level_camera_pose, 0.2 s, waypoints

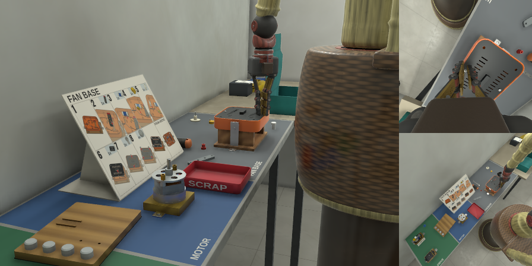R 213 296 1350, 1 100 0, -97 1 -24, 8. Base. Camera 414, 0 27 96, 100 0 0
R553574588501600500403501476008 B500500500

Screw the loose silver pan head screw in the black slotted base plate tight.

R553574588500600499401500484000
